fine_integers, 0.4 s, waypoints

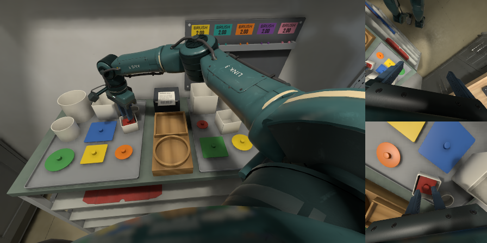R 607 -193 927, 1 -1 -100, 97 23 0, 27. L 332 279 1272, 0 0 -100, 0 100 0, 110. Base. Head -40 45. Camera 92 -52 1376, 54 -46 -71, -65 -76 0
60687,-19288,92696,19378,24610,-19,2737,33152,27865,127249,-8,31409,-13,11000,0,0,0,-7023,7869

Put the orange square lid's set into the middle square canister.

58251,-24009,99385,19312,24519,-221,2792,33128,27857,127261,-8,31405,-10,11000,-9,-3,-1,-7019,7866
